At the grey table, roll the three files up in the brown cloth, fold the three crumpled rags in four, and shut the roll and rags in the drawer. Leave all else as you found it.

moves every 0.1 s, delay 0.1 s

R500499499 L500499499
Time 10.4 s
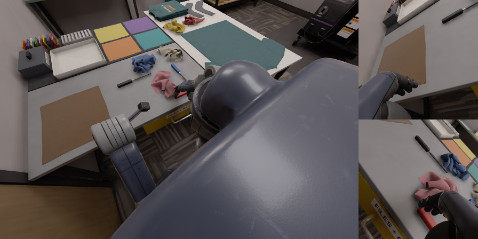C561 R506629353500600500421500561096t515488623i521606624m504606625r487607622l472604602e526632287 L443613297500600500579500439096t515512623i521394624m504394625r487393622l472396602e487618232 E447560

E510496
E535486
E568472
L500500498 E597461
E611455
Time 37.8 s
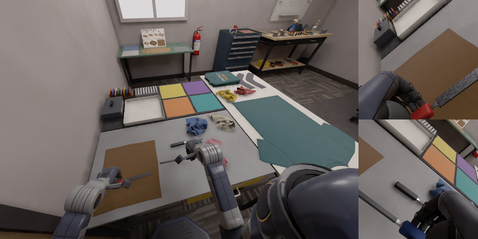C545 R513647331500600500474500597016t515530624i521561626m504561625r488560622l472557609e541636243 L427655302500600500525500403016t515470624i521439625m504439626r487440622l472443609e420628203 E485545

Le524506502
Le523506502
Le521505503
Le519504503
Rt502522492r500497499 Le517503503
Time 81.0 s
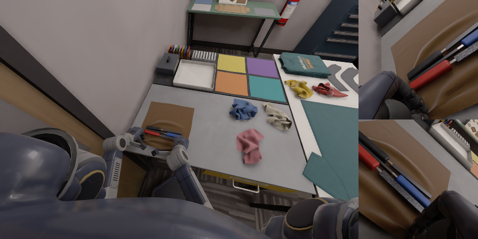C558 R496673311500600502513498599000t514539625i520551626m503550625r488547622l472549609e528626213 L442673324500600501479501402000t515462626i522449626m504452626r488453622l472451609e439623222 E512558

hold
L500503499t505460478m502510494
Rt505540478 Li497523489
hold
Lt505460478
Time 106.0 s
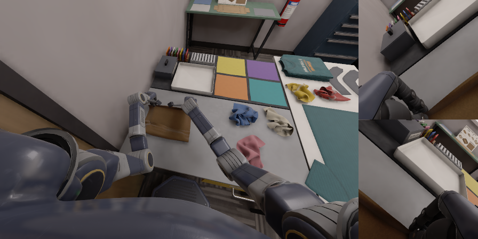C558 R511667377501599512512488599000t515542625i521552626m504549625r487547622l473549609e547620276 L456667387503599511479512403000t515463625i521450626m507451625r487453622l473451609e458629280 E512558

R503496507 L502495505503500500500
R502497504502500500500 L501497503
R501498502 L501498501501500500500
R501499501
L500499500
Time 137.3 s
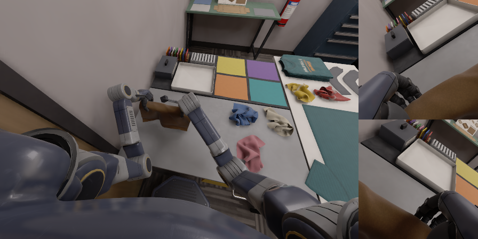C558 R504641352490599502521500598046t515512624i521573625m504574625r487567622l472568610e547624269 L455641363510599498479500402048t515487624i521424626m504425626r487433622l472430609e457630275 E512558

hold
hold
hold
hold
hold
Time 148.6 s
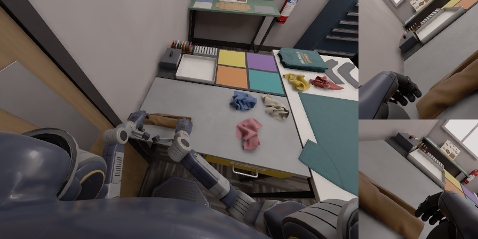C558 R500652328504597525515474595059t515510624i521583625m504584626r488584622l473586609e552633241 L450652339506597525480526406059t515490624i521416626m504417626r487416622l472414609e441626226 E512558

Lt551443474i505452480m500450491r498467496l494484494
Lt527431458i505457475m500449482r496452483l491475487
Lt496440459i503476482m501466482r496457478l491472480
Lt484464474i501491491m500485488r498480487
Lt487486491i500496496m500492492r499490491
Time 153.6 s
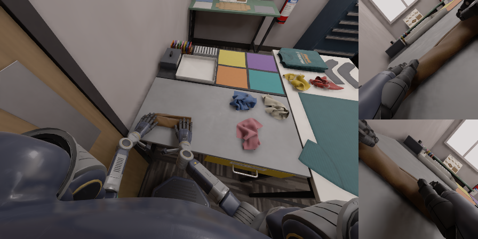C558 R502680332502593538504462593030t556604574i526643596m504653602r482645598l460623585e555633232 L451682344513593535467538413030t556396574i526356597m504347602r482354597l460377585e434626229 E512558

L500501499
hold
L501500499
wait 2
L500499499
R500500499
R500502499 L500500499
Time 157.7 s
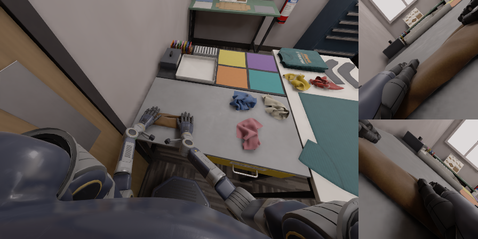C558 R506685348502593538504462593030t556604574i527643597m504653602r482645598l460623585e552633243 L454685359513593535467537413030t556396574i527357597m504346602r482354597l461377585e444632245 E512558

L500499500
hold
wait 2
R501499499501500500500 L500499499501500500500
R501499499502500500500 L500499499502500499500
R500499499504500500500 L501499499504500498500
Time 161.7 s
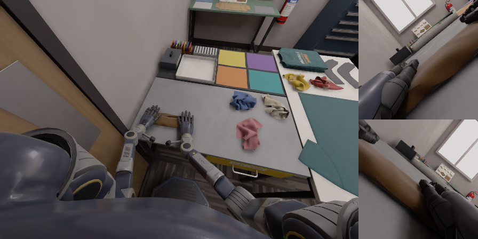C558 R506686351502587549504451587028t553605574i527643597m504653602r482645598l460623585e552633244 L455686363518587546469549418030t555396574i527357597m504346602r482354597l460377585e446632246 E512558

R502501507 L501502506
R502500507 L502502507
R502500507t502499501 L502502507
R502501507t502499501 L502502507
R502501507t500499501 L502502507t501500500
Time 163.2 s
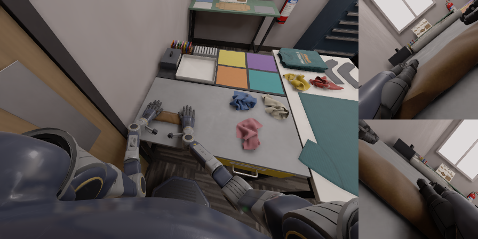C558 R509686362502587549504451587030t557604574i527643597m504653602r482645598l460623585e551631253 L457686374517587546469549418030t555396574i527357597m504346602r482354597l460377585e453633258 E512558

Rt499500500
R501501500t499500500 Lt500500501
hold
hold
Rt501500500
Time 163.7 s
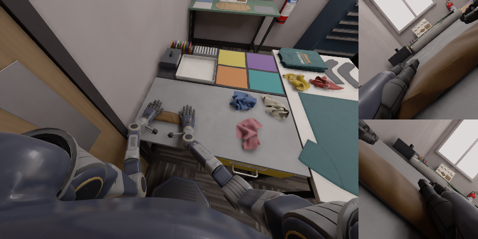C558 R509686362502587549504451587029t555604574i527643597m504653602r482645598l460623585e550631253 L457686374517587546469549418030t556396574i527357597m504346602r482354597l460377585e453633258 E512558

Lt500501500
hold
Lt500501500
Rt501500500 Lt501500500
Lt500499500
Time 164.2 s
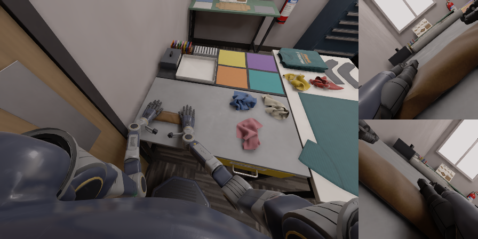C558 R509686362502587549504451587030t556604574i527643597m504653602r482645598l460623585e551631253 L457686374517587546470549418030t555396574i527357597m504346602r482354597l460377585e453633258 E512558

R501501501t499500500 L501502500t500500501
R501501503t497501500 L501502502t499500500
R502501505t496501501 L501502505
R502501506t499500500 L502502507t500501500
R503501507t501499500 L503502508
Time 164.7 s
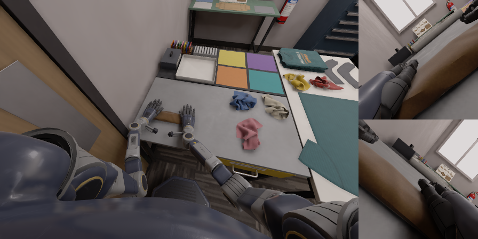C558 R509686364502587549504451587029t554605574i527643597m504653602r482645598l460623585e550631254 L458686376517587546469549418029t554396574i527357597m504346602r482354597l460377585e454633260 E512558

R502501508 L503502508t499500500
R502502508 L502502508t498499500
R502502508 L502502508t497499500
R503502508 L502502508
R503502508t501500501 L502502508t497499500
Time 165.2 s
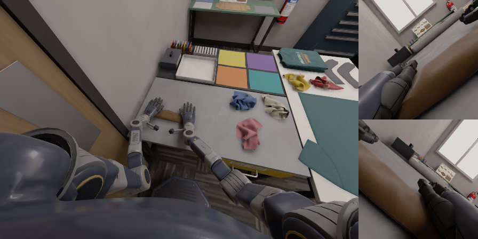C558 R510686369502587549504451587030t555604574i527643597m504653602r482645598l460623585e550629258 L459686380518587546469549418029t552395574i527357597m504346602r482354597l460377585e456632265 E512558

R502502508 L502502508t497499500
R502501508 L502501508
R503501507 L502501508
R503501508t499501500 L502501508
R503501508 L502501508t500500501
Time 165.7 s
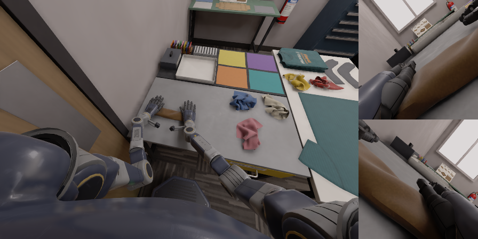C558 R511686373502587549504451587030t557603575i527643597m504653602r482645598l460623585e549628262 L460685385517587546469549418028t549395574i527357597m504346602r482354597l460377585e458632269 E512558

R502501507t500500499 L502501508
R502501506t498501500 L501501507
R501501504t499500500 L501502505t502501500
R501501502
hold
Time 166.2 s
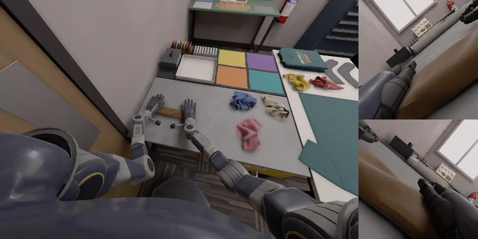C558 R512685377502587549504451587029t555604574i527643597m504653602r482645598l460623585e548626266 L461686388517587546469549418029t550395575i527357597m504346602r482354597l460377585e459630274 E512558

Rt501500500 Lt499500500
hold
Lt499499500
Lt499499500
Rt501500500 Lt500500499
Lt501501500
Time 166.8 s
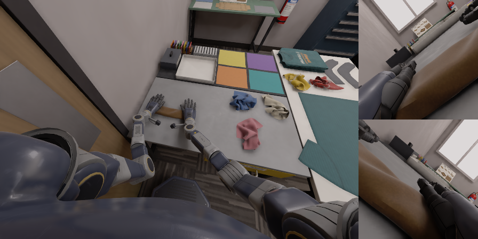C558 R512685377502587549504451587030t556604574i527643597m504653602r482645598l460623585e548626266 L461686388517587546469549418028t550395574i527357597m504346602r482354597l460377585e459630274 E512558

Rt499500500 Lt502501500
Rt497501501
Rt496501501 L501501499
Rt494502501
Rt498501500
Rt501499500
hold
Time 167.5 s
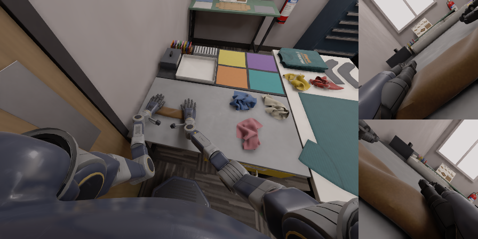C558 R512685377502587549504451587029t554605575i527643597m504653602r482645598l460623585e548626266 L461685388517587546469549418029t551395574i527357597m504346602r482354597l460377585e459630274 E512558

Rt502499500
Rt503499500
hold
hold
Rt501500499
Rt500500499
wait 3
R500501500 L501501500
R501501501t500500501 L501501501
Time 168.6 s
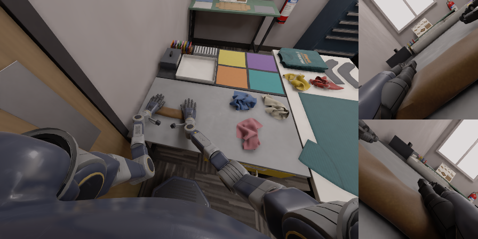C558 R512685377502587549504451587030t556604574i527643597m504653602r482645598l460623585e548626266 L461685388517587546469549418029t551395574i527357597m504346602r482354597l460377585e459630274 E512558

R501501502 L501501503
R502501504 L501501504
R502500506 L502501506
R502500507 L502501507
R502500508 L502501507
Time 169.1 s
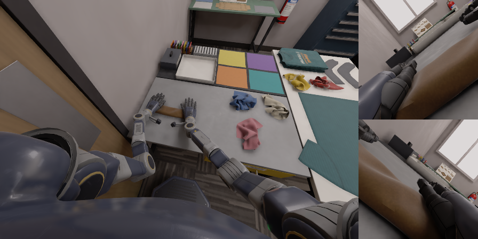C558 R513685379502587549504451587030t556604575i527643597m504653602r482645598l460623585e548625268 L461685391517587546469549418029t552395574i527357597m504346602r482354597l460377585e460630276 E512558

R502500507 L502501506
R502500507 L501500506
R502500507 L501501506
R502500507 L502501507
R502500507 L502500507
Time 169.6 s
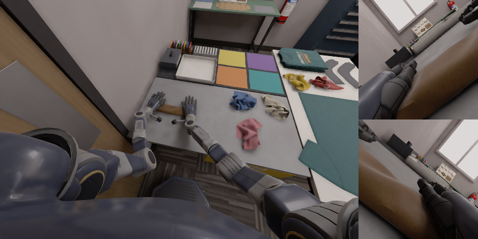C558 R514685384502587549504451587030t556604575i527643597m504653602r482645598l460623585e547623272 L462685394517587546469549418029t552395574i527357597m504346602r482354597l460377585e460628280 E512558

R502500507t499501500 L502500507
R502500507 L502500507
R502500507 L502500506
R502500507t499500499 L502500506
R502500506 L501500505
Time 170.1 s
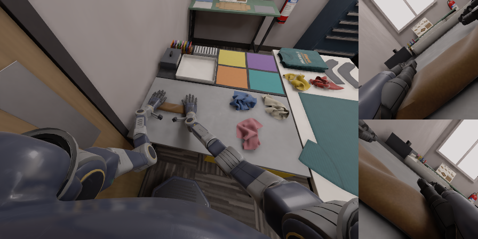C558 R515685388502587549504451587030t556604574i527643597m504653602r482645598l460623585e545619277 L463685398517587546469549418029t552395574i527357597m504346602r482354597l460377585e461627284 E512558

R502499504t498501500 L501500503
R501499501t498501500 L501500501
Rt498501501
L500500500
hold
hold
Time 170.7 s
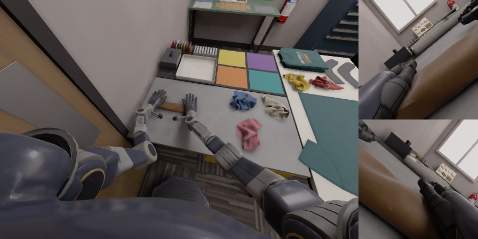C558 R515685390502587549504451587029t555604574i527643597m504653602r482645598l460623585e544617280 L463685400517587546469549418029t552395574i527357597m504346602r482354597l460377585e461626287 E512558

R501498499 L500498499
R501495499 L500496499
R500491498 L501492499
R499487497t501500500 L501487498t502500500
R500484496 L500484497t503500500
R501482495500500500500t501500500 L501482496500500500500
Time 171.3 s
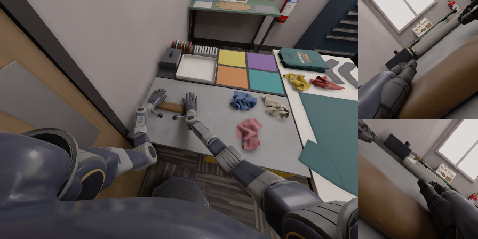C558 R515682389502587549504451587029t556604574i527643597m504653602r482645598l460623585e546619277 L463682399517587546469549418029t552395574i527357597m504346602r482354597l460377585e461627284 E512558

R505481491499500500500t497501500 L502481493499500500500t502501500
R509480486498501500500t498501500 L503480488497499501500
R512479481496502500500t501500500 L506479483496498501500e504505482
R515478476495502500500t501500500 L507478479495498501500
R517478473494502500500t502499500 L507478477495498502500
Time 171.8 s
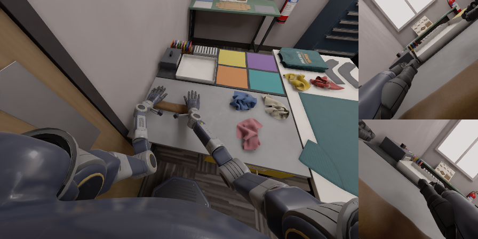C558 R518672383503589545506455589029t555604574i527643597m504653602r482645598l460623585e549626266 L465672394515589543470545416030t556396574i527357597m504346602r482354597l460377585e462629276 E512558

R517478473494502500500t499500500 L507478476495498502500
R517478473494502500500 L508478475494498501500
R517478472494503500500t501500500 L508479475494498501500
R519480472494503500500t501500500 L507480476494498502500
R521482473494502500500 L506481477494498502500
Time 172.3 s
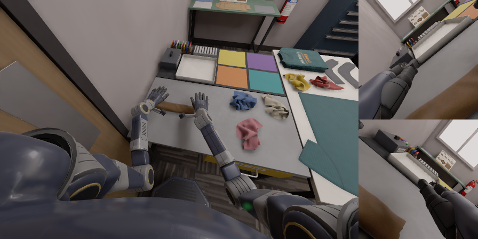C558 R527660368504594535511465593030t555604574i527643597m504653602r482645598l460623585e553631253 L468660381511594534472535411030t556396574i527357597m504346602r482354597l461377585e459632265 E512558

R522483474495502500500 L506483477495498501500
R524485474495502500500t501500500 L505485477495499501500
R525487473495502501500 L504486477495499501500
R525487473495502501500t499500500 L504487477495499501500
R525487473495502500500t497501500 L504488477495499501500
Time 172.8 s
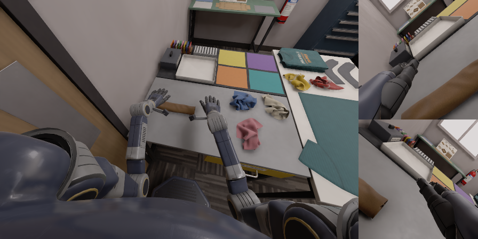C558 R540651353503597526514474595030t558603574i527643597m504653602r482645598l460623585e554633242 L471651368507597525474526407030t556396574i527357597m504346602r482354597l460377585e455633258 E512558

R526487473495502500500t496501500 L504487478495499501500
R526488473495502501500t499501500 L504487478495499501500
R525488473495502501500 L504487478495499501500
R525487473495502500500 L503487477495499501500
R525487473495502500500 L503487478496498501500
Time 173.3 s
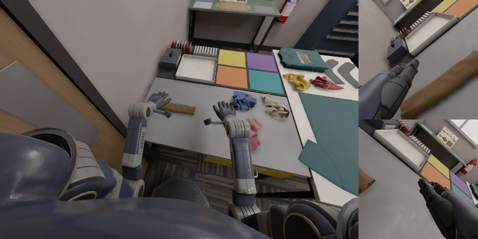C558 R554645338502598517518483597029t555604574i527643597m504653602r482645598l460623585e552633233 L473645356504599516476517404030t556396574i527357597m504346602r482354597l461377585e451633255 E512558

R522489476495502501500 L503489480496499501500
R519491480496501501500 L503491483496499501500
R514493486497501500500 L502493488
R508495491 L501496492498500500500
R503497495
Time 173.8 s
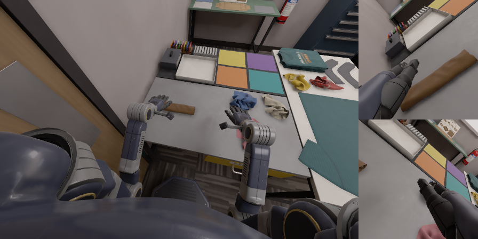C558 R565639326502600510521490597029t556604574i527643597m504653602r482645598l460623585e551633231 L474639346502599510478510403030t556396574i527357597m504346602r482354597l460377585e448633253 E512558

L500499498
L500499499
hold
hold
B502494500
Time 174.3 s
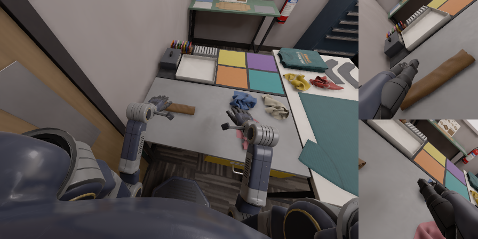C558 R566639324502600509521491597029t556604574i527643597m504653602r482645598l460623585e550633231 L474639345503600509478509403030t556396574i527357597m504346602r482354597l460377585e449633253 E512558

B504485500
B507474500
B510464500
L504499499500500501500 B512455500
B514448499
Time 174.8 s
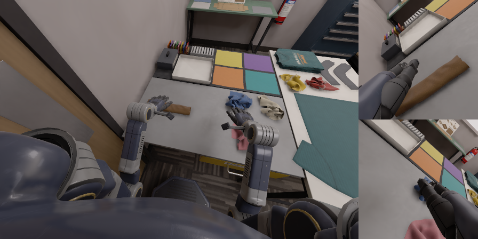C558 R567638325503600509521491597029t556604574i527643597m504653602r482645598l460623585e552633231 L475639345503600509478509403030t556396574i527357597m504346602r482354597l460377585e451633254 E512558

R501500499 B515443499
B516439500
B517438500
B517438499
B516441499
